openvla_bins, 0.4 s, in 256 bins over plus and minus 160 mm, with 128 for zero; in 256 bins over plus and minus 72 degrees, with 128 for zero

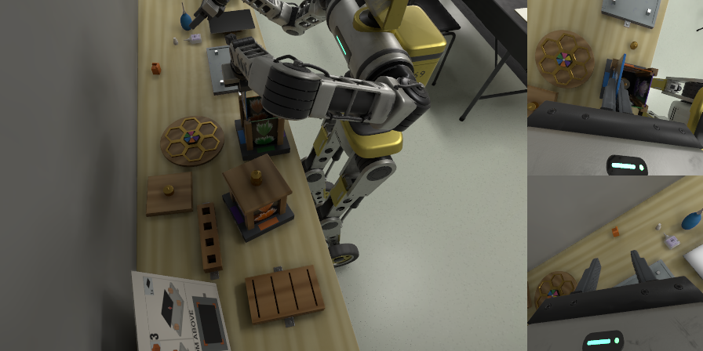R -239 -548 1203, -69 29 66, 15 -83 54, 54. L -62 -262 1023, -8 16 98, 98 -18 11, 2. Base. Camera 972, -1 -54 -84

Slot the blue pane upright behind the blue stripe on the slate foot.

128 128 128 128 128 128 126 128 137 142 128 128 128 1 128 128 128
